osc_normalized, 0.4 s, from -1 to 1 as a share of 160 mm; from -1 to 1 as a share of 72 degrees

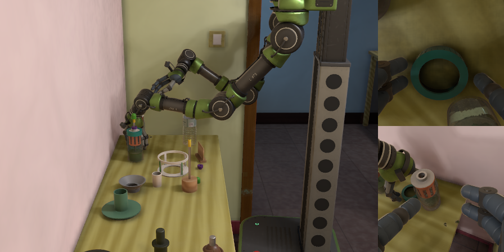R 648 -86 225, 69 46 -56, 55 -83 0, 46, tips 0 -32 145, 12 31 146, -12 31 146. L 718 98 23, -1 0 -100, 84 -54 -1, 76, tips 0 47 146, 12 -46 147, -12 -46 146. Camera 205 2053 823, 13 -93 -33, -99 -14 0

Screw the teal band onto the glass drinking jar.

[0.000, 0.000, 0.000, 0.000, 0.000, 0.000, 0.26, 0.000, 0.000, 0.000, 0.000, 0.000, 0.000, 0.000, 0.000, 0.000, 0.000, -0.003, -0.004, 0.000, 0.000, 0.000, -0.20, 0.000, 0.000, 0.000, 0.000, 0.000, 0.000, 0.000, 0.000, 0.000]
